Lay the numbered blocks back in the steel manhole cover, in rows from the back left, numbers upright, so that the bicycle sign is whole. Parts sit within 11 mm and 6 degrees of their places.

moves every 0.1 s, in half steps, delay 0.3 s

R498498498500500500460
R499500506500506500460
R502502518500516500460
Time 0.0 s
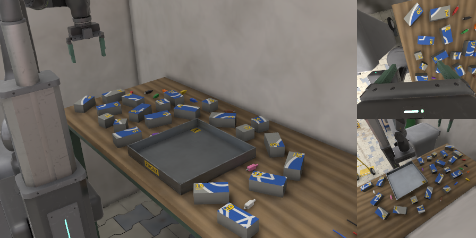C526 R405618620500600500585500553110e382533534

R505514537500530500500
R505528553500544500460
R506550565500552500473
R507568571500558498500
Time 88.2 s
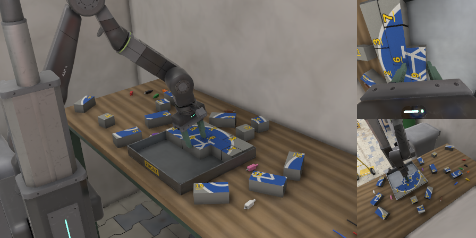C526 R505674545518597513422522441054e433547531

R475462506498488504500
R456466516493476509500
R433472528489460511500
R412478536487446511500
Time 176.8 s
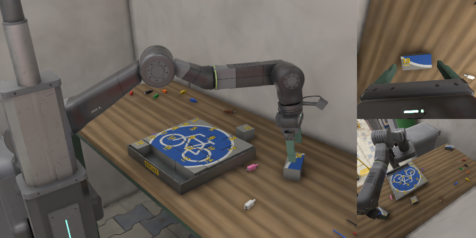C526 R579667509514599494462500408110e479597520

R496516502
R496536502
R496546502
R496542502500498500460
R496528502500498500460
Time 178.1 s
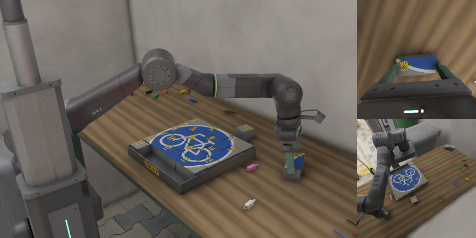C526 R579678509514599494463500407098e480599520

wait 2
R498480502
R498460502
R498440502
R494432501
R478440504500496500500
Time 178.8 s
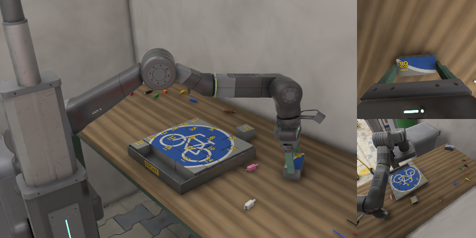C526 R579676509514599494463500407098e479598520

R455458508500488500500
R426470513500480500500
R404474517500476500500
R388482520500472500500
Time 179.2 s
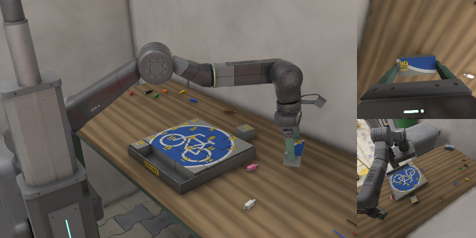C526 R576665510514599495465500406098e475588520

R380490521500468500500
R376494520500468500500
R376496520500468502500
R378496521500468502500
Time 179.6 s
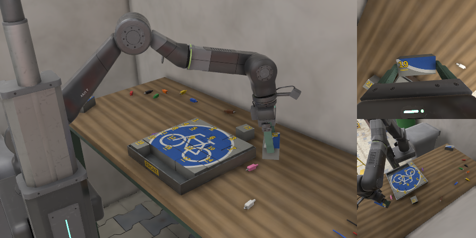C526 R555661514515599498484500401098e458565521

R377496523500468502500
R377496523500468500500
R378496521500468500500
R378496521500468502500
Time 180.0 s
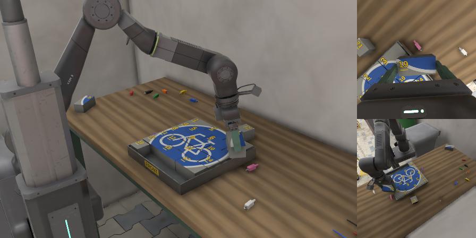C526 R528661518515599501509500400098e440549521

R378498521500468502500
R378502521500468500500
R380504521500468500500
R390504520500470502500
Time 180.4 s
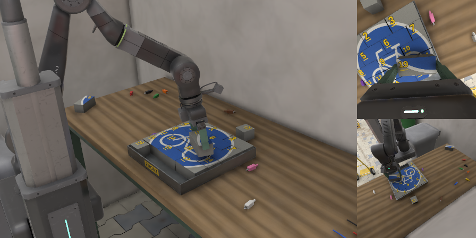C526 R498661523514599505536500407098e422540521

R404506517500474502500
R429506511500482500500
R453504508500488500500
R475500506
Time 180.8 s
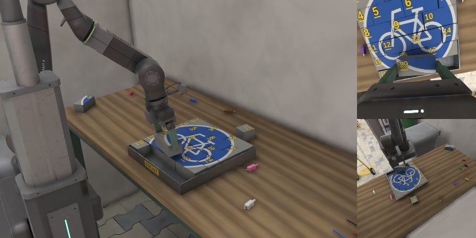C526 R474663527512599508556500417098e406534519

hold
R498498500
hold
hold
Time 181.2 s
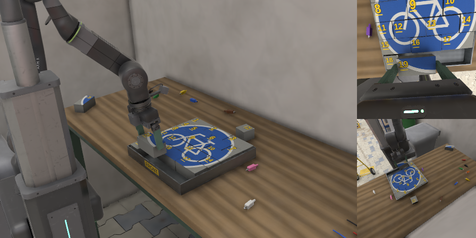C526 R468664529512599509560500420098e403534519

R500500496
R501504494
R500506496
R498510500
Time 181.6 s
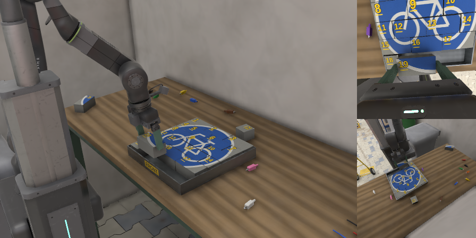C526 R468664528512599509560500420098e404534519

R498524500
R496536500
R496540502
R496534502
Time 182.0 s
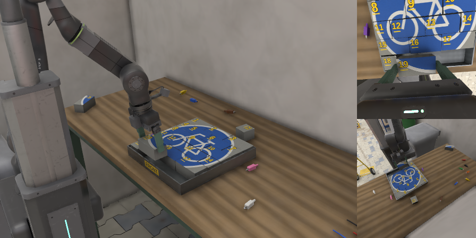C526 R469668528512599509560500420098e407535520

R496524500
R496518500500500500510
R498508502500500500505
hold
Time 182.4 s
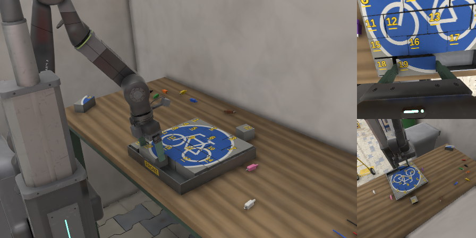C526 R469676528512599509560500420098e415538523

hold
R498498500502500500500
R496492498508498505500
R496488500511498509500
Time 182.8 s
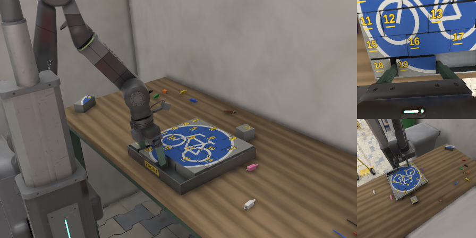C526 R469677528512599509560500420103e417538524

R496486502513498509500
R493486507513498509500
R484490517
R477496526
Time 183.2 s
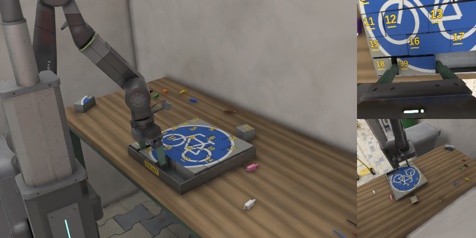C526 R469676528507599515561507421103e417538521

R480500520
hold
hold
hold
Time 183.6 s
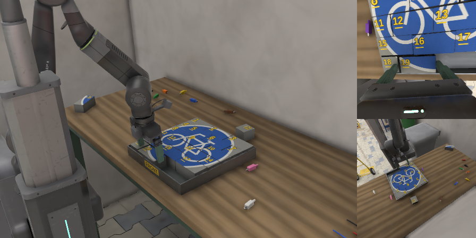C526 R466674532504598519561512422104e414537522

R498484500
R498468502500500500507
R489464515496504502500
R475468532490508503500
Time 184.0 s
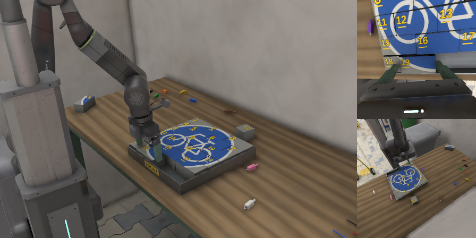C526 R466672532504598519561513422103e413537521

R459472556488514503500
R445478575488518503500
R435486588488520503500
R433492596487522505500
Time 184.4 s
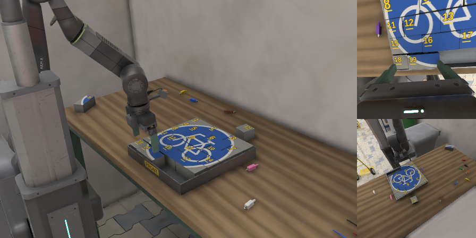C526 R459666541503599512554508416110e403534522

R429498598489524505500
R429500598491524505500
R430500600496524504500
R432500602498522502500
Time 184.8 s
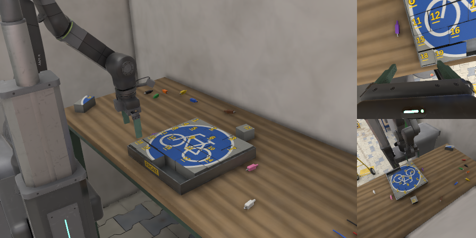C526 R447664559502600503541502409110e396533528

R430500602500522502500
R430500602502524502500
R430500602502524502500
R430500602502522500500
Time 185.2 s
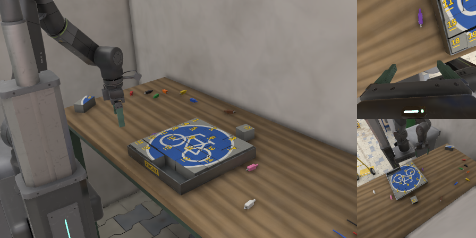C526 R432664581501600499525499403110e392535537

R432502602502522500500
R432500602502524502500
R432500602502524502500
R432500602502522500500
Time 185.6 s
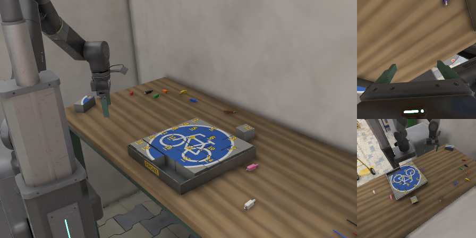C526 R417664603501600499508499400110e387538548

R432502600502522500500
R432502600502522502500
R432504600502522502500
R435506598502524500500
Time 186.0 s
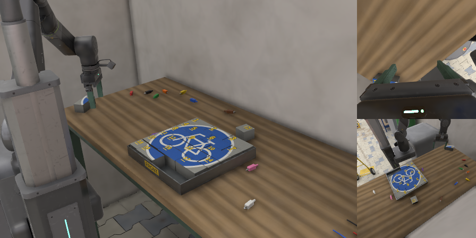C526 R400664628501600499488499401110e382543560

R439508591502522500500
R446508579502518500500
R461508557502512500500
R475506534502508500500
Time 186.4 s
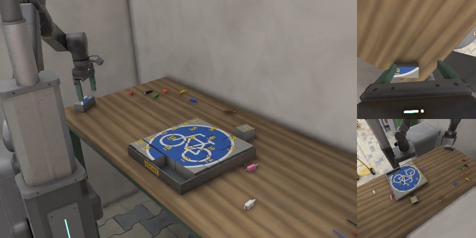C526 R386666649500600499472500404110e375552574

R487502515
hold
hold
hold
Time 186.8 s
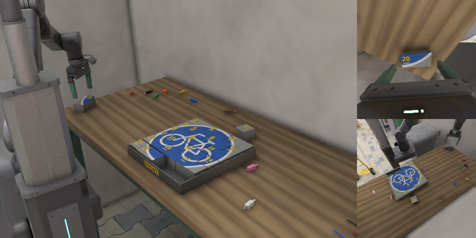C526 R381667657501600500467500406110e372557580

hold
hold
R503498494
R505498494
hold
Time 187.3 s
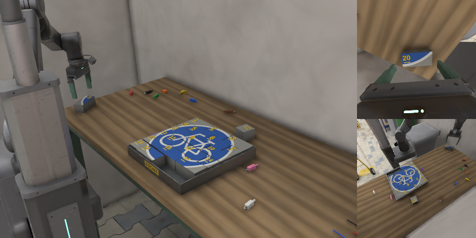C526 R381667657500600500467500406110e372557580

hold
R498520498
R498540496500502500500
R498546498
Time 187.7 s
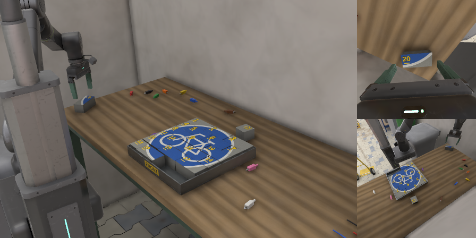C526 R382668656500600500467500406110e373556580

R500540498500500500460
R500526498500500500460
R500512496500500500460
R498502498502500500460
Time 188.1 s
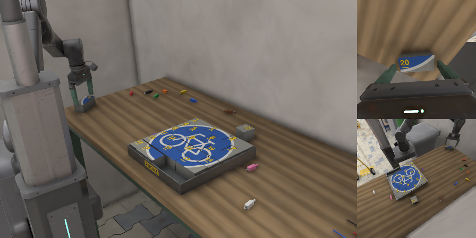C526 R382677656500600500466500406110e372560584

R498502498502500500490
R498502498502500500490
R498502498502500500490
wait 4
R500484498
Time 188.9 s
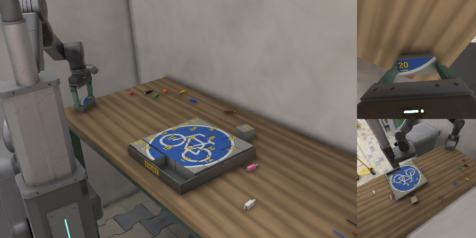C526 R382678656500600499466500406098e372561585

R500464498
R500438498
R501428494
R510440481500498500500
R524460462500494500500
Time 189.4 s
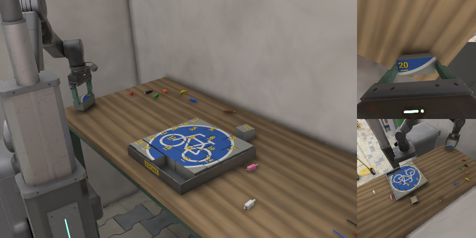C526 R382670656500600500466500406098e372558582

R540472439500488500500
R552476420500484500500
R563482405500482500500
R568490400500482500500
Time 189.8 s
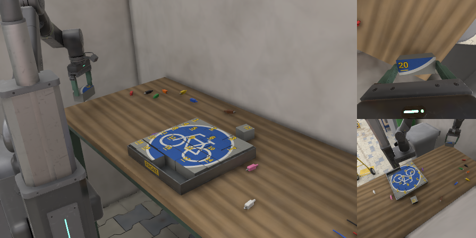C526 R387662649500600500471500404098e375551573

R568494398498482500500
R568496398498480500500
R568496396500480500500
R568496396500482500500
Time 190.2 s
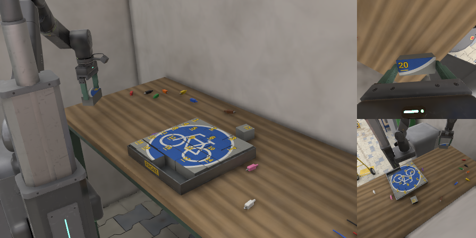C526 R401660628500600500484500401098e382542559

R568496398498482500500
R568496398498480500500
R568496398500480498500
R568496398500480498500
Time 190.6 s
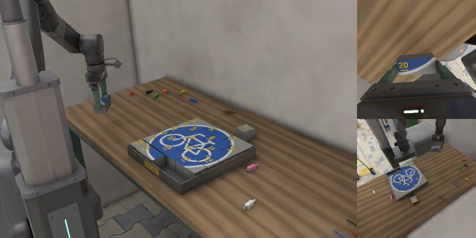C526 R419660603499600500501500400098e387537546

R568496398500480500500
R568498398498482500500
R568498398498482498500
R570496400498480498500
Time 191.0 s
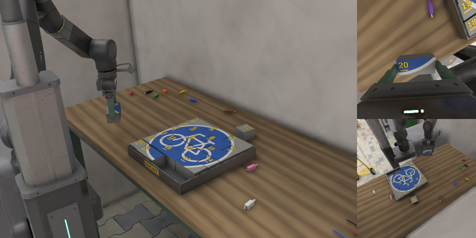C526 R432660583499600501515501401098e391534535

R570496400500480500500
R568498398500482500500
R568496398498482500500
R570496400498480498500
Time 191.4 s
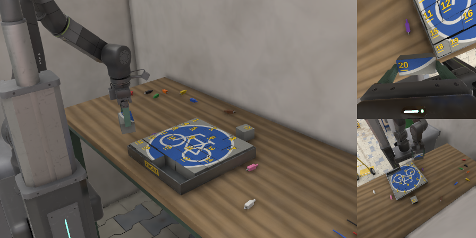C526 R447660561500600501529501404098e395533527

R570498400498480498500
R570498400498480500500
R570500400498480500500
R570504400498482500500
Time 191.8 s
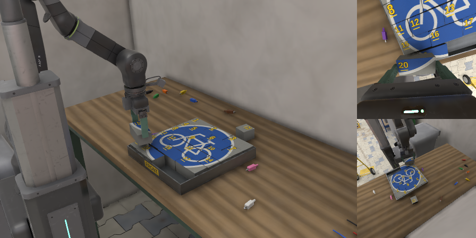C526 R462661539500600501543501410098e401534523

R563506407500484498500
R556506419500484498500
R542506442498488500500
R528504462498494500500
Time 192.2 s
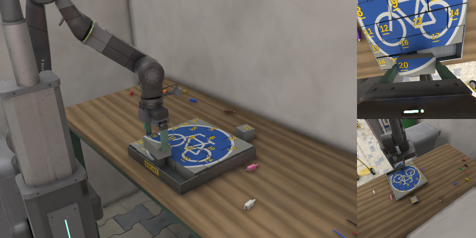C526 R478662515500600501556501417098e413536518

R514500483
R502498496500498500500
hold
hold
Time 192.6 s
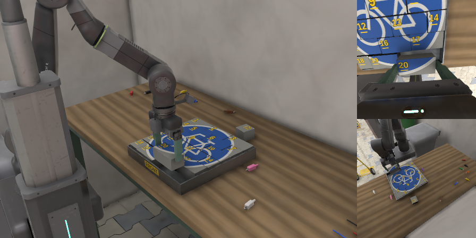C526 R483663508500600500560500420098e419538516

hold
hold
R496496502
R496498504
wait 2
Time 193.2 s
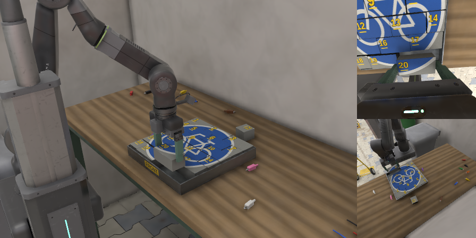C526 R483663508500600500560500420098e419538516

hold
R498504500
R498514500
R498528502
R496538502
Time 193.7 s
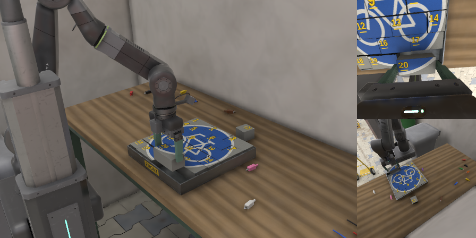C526 R483664509500600500560500420098e420539516

R496540502
R498534502500500498500
R498524502
R496516500500500500510
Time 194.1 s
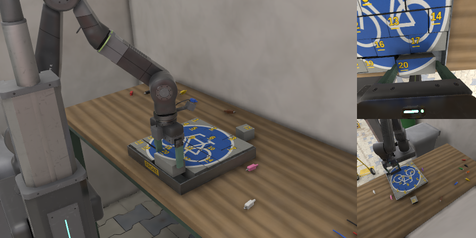C526 R483671509500600500560500420098e426541517

R496506500500500500505
hold
hold
hold
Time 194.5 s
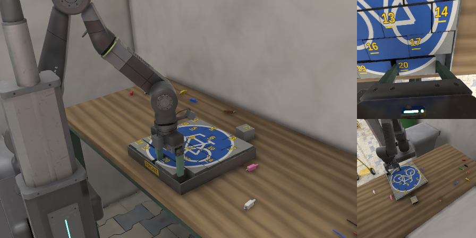C526 R483677509500600500560500420098e429543518

R498500502
hold
R496494500504500504500
R496488500511500509500
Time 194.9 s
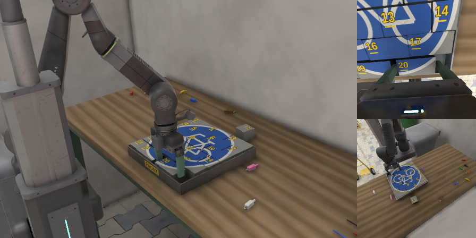C526 R483677509500600500560500420103e429543518

R496488502513500509500
R493490507511500507500
R487492515506500505500
R482496520
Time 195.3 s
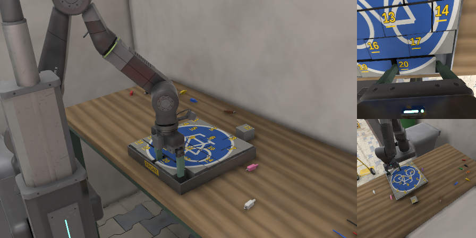C526 R483676509496600505560507420103e430543516

R484498517
hold
hold
R498500502
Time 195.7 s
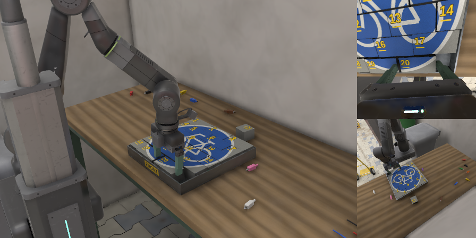C526 R481675512493599509560511421104e428543516

R498498502
R498484500
R502468500500500500460
R515464511498500498460
R534466527496502496460
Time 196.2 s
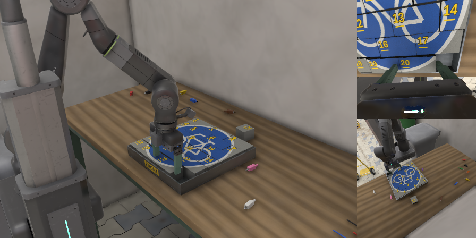C526 R481673512493599509560511421103e427542516

R554472545494504495500
R575478561492504495500
R588486572492504495476
R593494577494504495500
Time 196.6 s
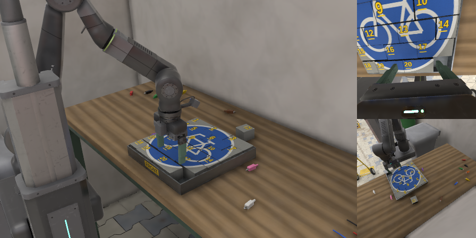C526 R488666518495600506559508420084e426541519

R593498579495506493500
R593498579495506493500
R593498579498506496500
R595502579500506498500
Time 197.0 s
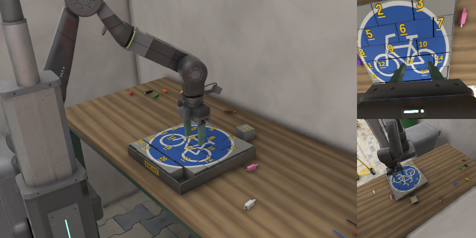C526 R511664536499600500555501417060e436548528

R595504581500504500500
R591506581500504498500
R583508574500504498500
R572508563502504498500
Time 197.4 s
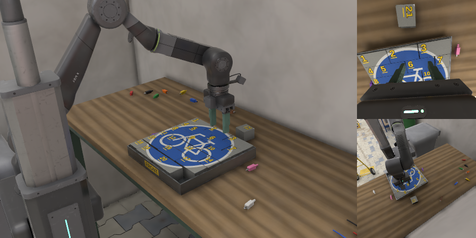C526 R530665552499600499553500415060e450561538

R554508547502504498500
R533504529
R515502513
hold
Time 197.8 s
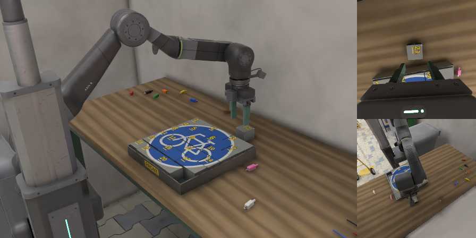C526 R546667566500600500550500413060e461577546

hold
hold
R498518502
R498538502
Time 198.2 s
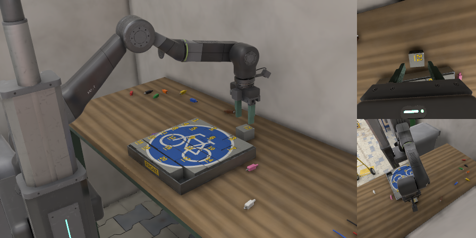C526 R548668567500600500550500413060e462579547

R498542500
R498532500
R498516500
hold
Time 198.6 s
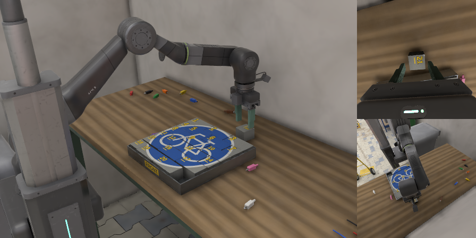C526 R549674567500600500550500413060e464582548

hold
R496498500500500500460
R498498500500500500460
R498498500500500500460
hold
R496500502500500500490
